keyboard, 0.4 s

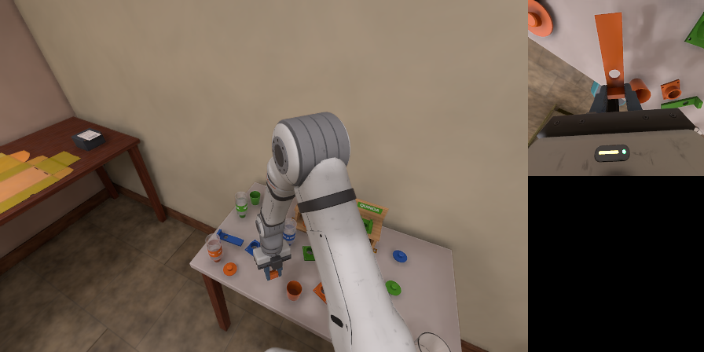R 32 767 397, 6 98 -17, 94 0 35, 30. Base. Camera 856, 0 65 76, 100 0 0

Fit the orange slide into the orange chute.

> d36 r63 w54 e12 x6
